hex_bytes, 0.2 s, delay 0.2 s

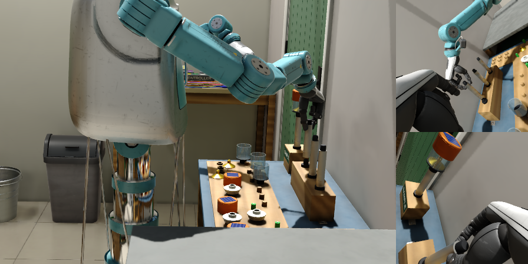R 349 438 1760, -2 100 -2, 74 2 67, 8, tips 16 30 124, 16 61 125, 7 45 62. L 169 341 1949, 17 97 -20, -62 26 74, 72, tips 15 12 123, 15 -105 124, 6 -44 74. Base. Camera 1404, 1 26 97, 100 -3 0

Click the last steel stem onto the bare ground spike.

7FE8058417EA7EC7FFFFF800800800800800800800800800800800800800800800406800800800800800800800800800800800800
